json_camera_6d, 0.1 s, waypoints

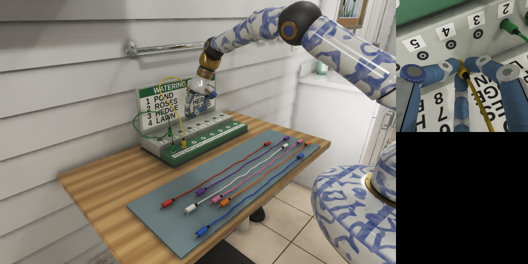R -31 -73 948, -35 85 39, -94 -32 -14, 9, tips 0 -12 146, 11 5 146, -12 6 147. Base. Camera 446, -1 -91 -42
{"arm": {"position": [-0.031, -0.073, 0.948], "rotation": [-0.011, 0.413, -0.911, -0.936, -0.324, -0.136], "gripper": 0.009, "thumb": [0.000, -0.012, 0.146], "index": [0.011, 0.005, 0.146], "middle": [-0.012, 0.006, 0.147]}, "base": [0.000, 0.000, 0.000]}

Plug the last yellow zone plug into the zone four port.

{"arm": {"position": [-0.032, -0.058, 0.956], "rotation": [-0.017, 0.291, -0.957, -0.954, -0.291, -0.072], "gripper": 0.000, "thumb": [0.000, -0.002, 0.141], "index": [-0.003, -0.002, 0.138], "middle": [0.003, -0.002, 0.139]}, "base": [0.000, 0.001, 0.000]}
